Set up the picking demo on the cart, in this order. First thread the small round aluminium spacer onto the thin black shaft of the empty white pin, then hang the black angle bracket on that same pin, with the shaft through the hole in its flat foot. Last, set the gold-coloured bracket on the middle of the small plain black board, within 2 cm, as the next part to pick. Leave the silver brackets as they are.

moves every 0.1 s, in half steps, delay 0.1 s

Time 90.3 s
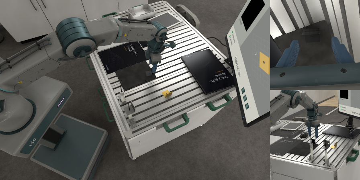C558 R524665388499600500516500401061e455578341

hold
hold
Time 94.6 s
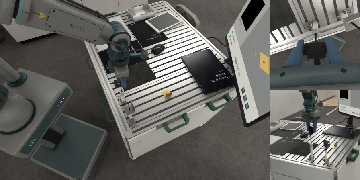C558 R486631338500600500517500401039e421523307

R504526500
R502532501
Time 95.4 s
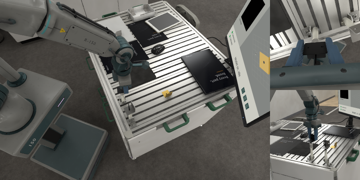C558 R487645338500600500517500401039e429528308

R500516500
hold
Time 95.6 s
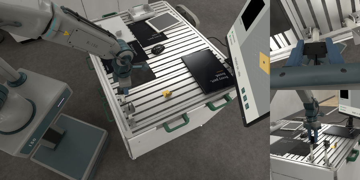C558 R487647338500600500517500401039e430529308

hold
hold
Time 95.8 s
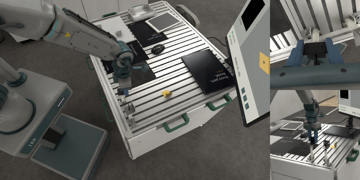C558 R487648338500600500517500401039e430529308

R501500498501500498527
hold
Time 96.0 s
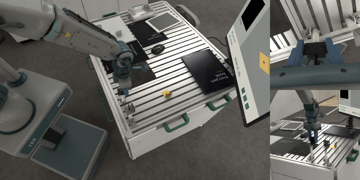C558 R487648338500600500517500401039e430529308

hold
hold
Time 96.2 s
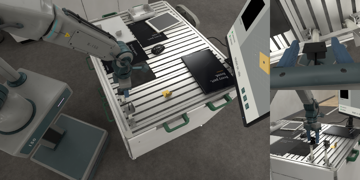C558 R487648338500600500517500401066e430529308

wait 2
R500490500
R500478500
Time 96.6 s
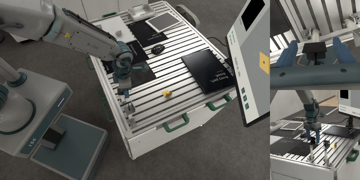C558 R487648338500600500517500401066e430529308

R500464500
R506458501
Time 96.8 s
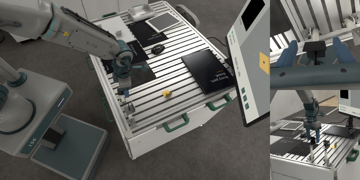C558 R487644338500600500517500401066e428527308

R518456504
R535458505499502502500
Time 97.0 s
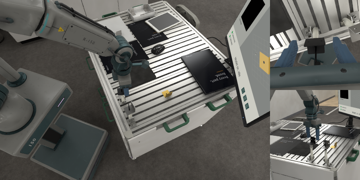C558 R489639338500600500517500401066e426526308

R550476507500512500500
R560498509500522500500
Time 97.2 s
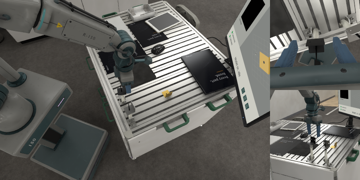C558 R492636339500600500515500401066e428528308

R562514510500530500500
R562522510500534500500
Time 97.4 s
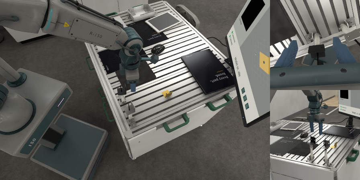C558 R499636340500600500506500400066e433531310

R560528509500536500500
R560532509498538499500
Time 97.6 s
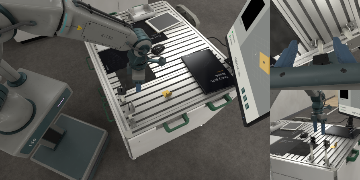C558 R505639341500600500493500400066e438536312

R559534508498536499500
R558534509501536498500
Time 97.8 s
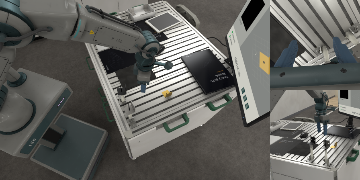C558 R512642342499600499479499402066e442541314

R559534508501536498500
R559534508500536500500
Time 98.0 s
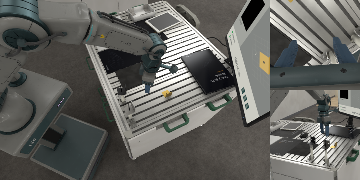C558 R518646342500600500466500406066e447547316

R558534509500536500500
R556534508499536497500
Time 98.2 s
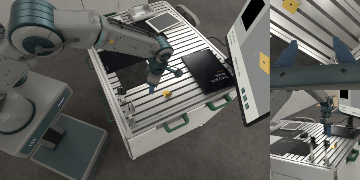C558 R524650343499600500454500411066e451554319

R556536508499536497500
R555536510501536498500
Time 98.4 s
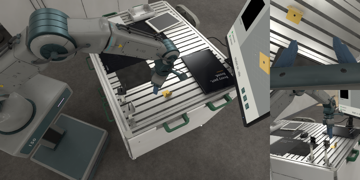C558 R531654344500600500440500420066e454561321

R551538508500536500500
R545538507500536500500
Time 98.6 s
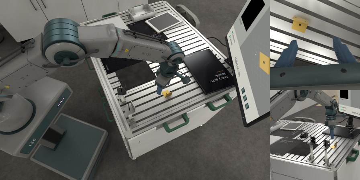C558 R536657345500600500432500426066e458569323

R535536505498536499500
R527532502499536497500
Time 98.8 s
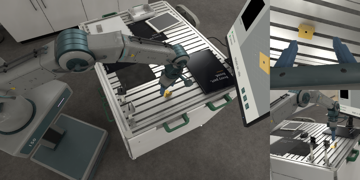C558 R540661346499600500423499436066e460577325

R520524503501536498500
R513518501501534498500
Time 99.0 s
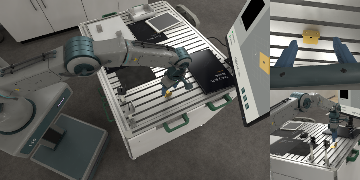C558 R543664346500600500415500447066e461582326

R506510501500520500500
R502502501
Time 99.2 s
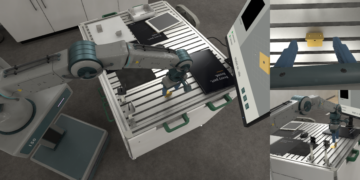C558 R544666346500600500410500457066e462584326

hold
hold
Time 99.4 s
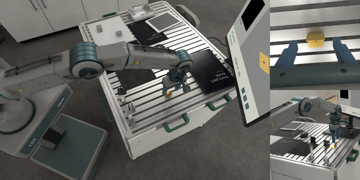C558 R544666346500600500409500458066e462585326

R500514500
R498530499500502500500
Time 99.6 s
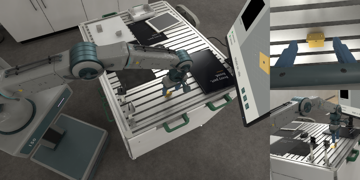C558 R544667346500600500409500458066e462585326

R498544499
R498544499
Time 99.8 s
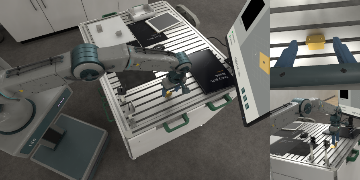C558 R544672346500600500409499459066e462588326

R500538500
R500528500
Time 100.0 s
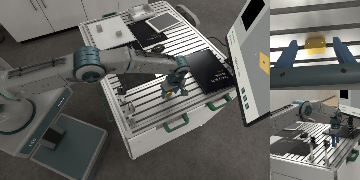C558 R544676346500600500409499459066e463591327

R500514500
hold
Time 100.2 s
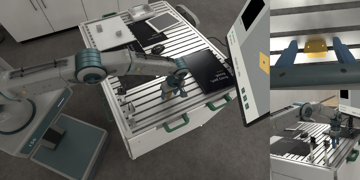C558 R544678346499600500409499459066e463592327

hold
R500500500500500500463
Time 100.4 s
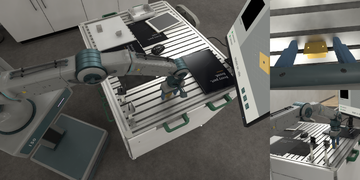C558 R544678346500600500409500459066e463592327

hold
hold
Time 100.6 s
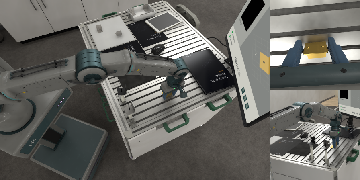C558 R544678346500600500409500459039e463592327

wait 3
R498480499
R493460503
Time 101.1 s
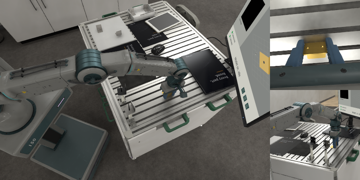C558 R544678346499600500409499459039e463591327

R478448517
R456454534
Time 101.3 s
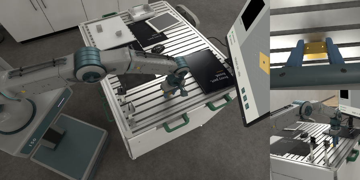C558 R542671347500600500409500459039e461585327

R435470552
R420486561500500500500e465418526
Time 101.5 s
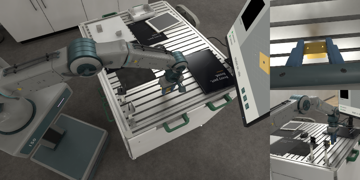C558 R538668351500600500409500459039e458575330

R415496565
R414498567
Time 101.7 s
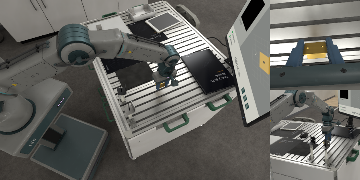C558 R529668358500600500409500459039e454567333

R414498567
R414498567
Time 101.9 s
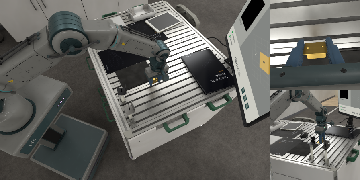C558 R520668365500600500409500459039e450562337

R416502564
R423510561
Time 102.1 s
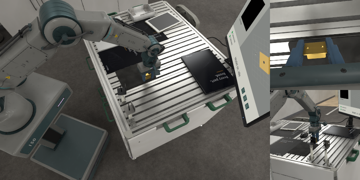C558 R511667373500600500409500459039e446558341

R442528544
R463544529
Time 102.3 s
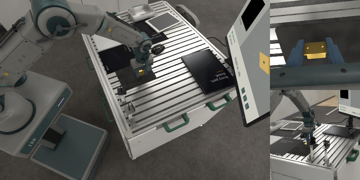C558 R503669379500600500409500459039e443556345

R483544513
R493532503
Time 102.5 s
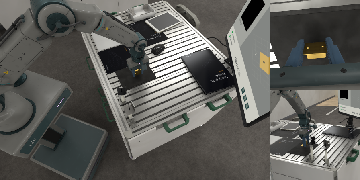C558 R500675381500600500409500459039e444559347

R498516499
hold
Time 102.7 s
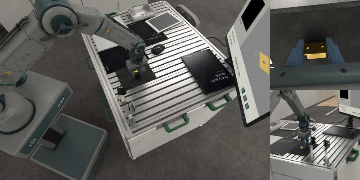C558 R500677381500600500409500459039e444560347

hold
R500500500500500500523
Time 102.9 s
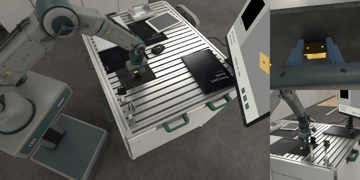C558 R500677381500600500409500459039e444560347

hold
hold
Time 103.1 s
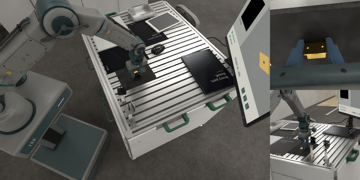C558 R500677381499600500409500459062e444560347

hold
R501496498
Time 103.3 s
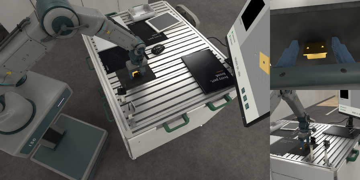C558 R500677381500600500409500459062e444560347

R501484498
R500466500
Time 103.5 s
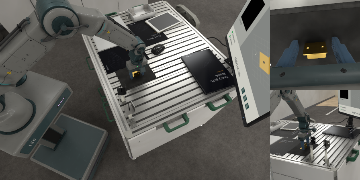C558 R500676381500600500409500459062e444559347

R500448500
R500434500
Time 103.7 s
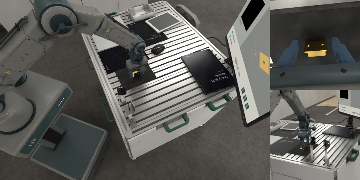C558 R500673381500600500409500459062e443556346

R500426500
R500424500
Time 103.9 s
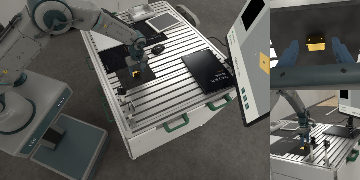C558 R500665381500600500409500459062e440552345

R500434500
R500448500
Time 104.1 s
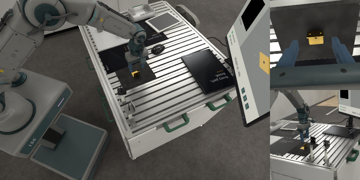C558 R500656381500600500409500459062e438548343

R500472500
hold
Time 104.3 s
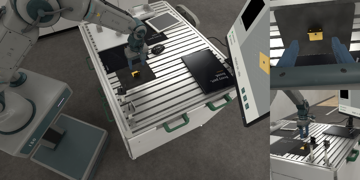C558 R500652381500600500409500459062e437546343

hold
hold
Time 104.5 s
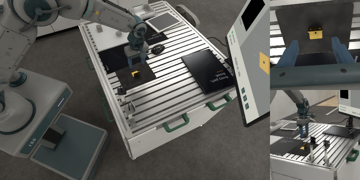C558 R500652381500600500409500459062e437546343

hold
hold
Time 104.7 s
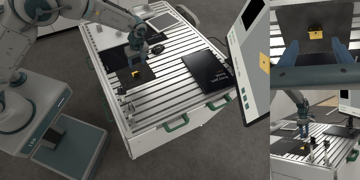C558 R500652381500600500409500459062e437546343

hold
hold
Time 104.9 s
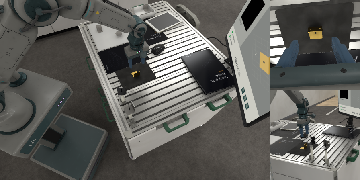C558 R500652381500600500409500459062e437547343

hold
hold
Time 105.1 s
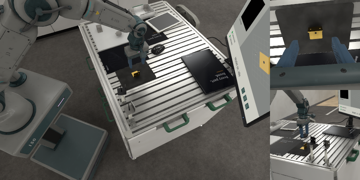C558 R500652381500600500409500459062e437547343

hold
hold
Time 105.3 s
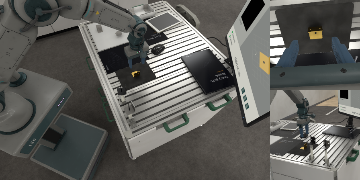C558 R500652381500600500409500459062e437547343

done
